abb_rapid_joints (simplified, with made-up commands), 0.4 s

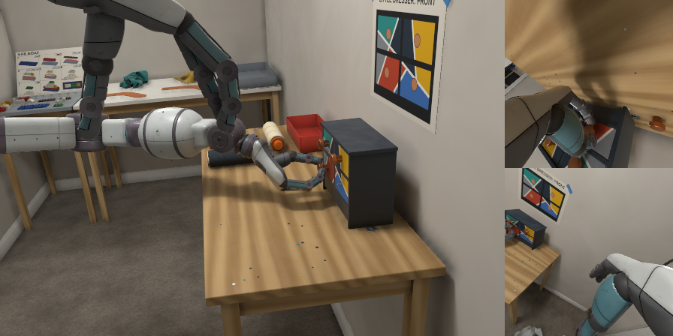R joints 148 57 -72 111 84 -97 52, 687 -249 414, 0 0 -100, 100 0 0, 119, tips 21 -14 152, 30 130 154, 6 130 155. L joints 97 55 -63 89 74 -26 -126, 995 329 89, 100 0 1, -1 74 67, 16, tips 22 -41 153, 33 -78 154, 9 -77 154. Torso joints 275. Base. Camera 749 -716 536, 7 92 -38, 99 -10 -7
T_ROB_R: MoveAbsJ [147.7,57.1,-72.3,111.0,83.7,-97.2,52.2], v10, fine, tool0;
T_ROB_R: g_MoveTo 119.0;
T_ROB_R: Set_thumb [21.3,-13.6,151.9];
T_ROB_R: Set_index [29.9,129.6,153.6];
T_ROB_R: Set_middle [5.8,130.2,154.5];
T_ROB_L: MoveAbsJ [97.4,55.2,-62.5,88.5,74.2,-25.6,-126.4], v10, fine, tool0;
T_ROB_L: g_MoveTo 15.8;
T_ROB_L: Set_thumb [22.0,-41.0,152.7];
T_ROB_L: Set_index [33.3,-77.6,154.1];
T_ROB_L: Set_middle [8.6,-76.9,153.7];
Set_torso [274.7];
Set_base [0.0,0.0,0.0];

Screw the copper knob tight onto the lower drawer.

T_ROB_R: MoveAbsJ [147.6,57.1,-72.3,111.0,83.6,-97.1,52.2], v10, fine, tool0;
T_ROB_R: Set_thumb [21.2,-13.5,151.9];
T_ROB_L: MoveAbsJ [105.9,51.5,-72.1,92.3,41.3,-50.5,-125.4], v100, fine, tool0;
T_ROB_L: g_MoveTo 0.8;
T_ROB_L: Set_thumb [24.0,-67.0,143.7];
T_ROB_L: Set_index [31.2,-64.9,150.3];
T_ROB_L: Set_middle [8.1,-65.4,148.9];
Set_torso [275.6];
